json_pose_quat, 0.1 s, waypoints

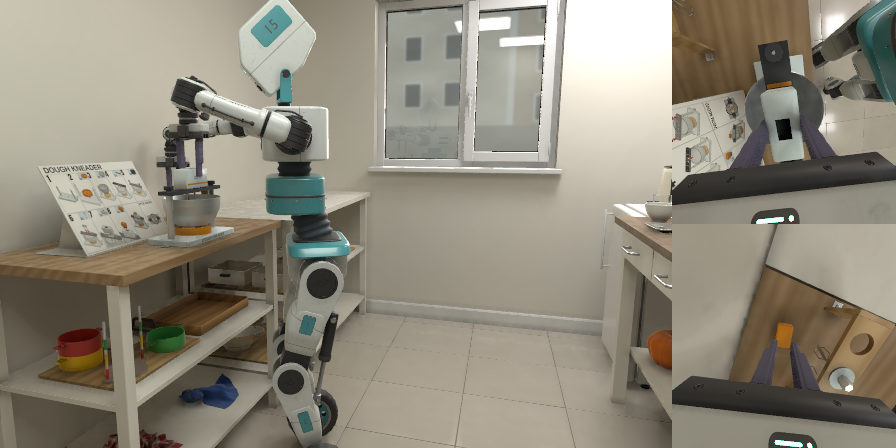R 535 -534 971, 0 0 -100, -98 19 0, 25. L 392 -75 1089, 1 0 -100, -91 42 -1, 56. Base. Camera 109 1724 1189, -12 -98 -16, -99 12 0
{"right": {"position": [0.535, -0.534, 0.971], "rotation": [0.000, -0.637, 0.771, 0.001], "gripper": 0.025}, "left": {"position": [0.392, -0.075, 1.089], "rotation": [0.003, -0.538, 0.843, -0.002], "gripper": 0.056}, "base": [0.000, 0.000, 0.000]}

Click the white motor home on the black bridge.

{"right": {"position": [0.535, -0.533, 0.971], "rotation": [0.001, -0.637, 0.771, -0.002]}, "left": {"position": [0.392, -0.074, 1.072], "rotation": [0.003, -0.543, 0.840, -0.001], "gripper": 0.046}, "base": [0.000, 0.000, 0.001]}
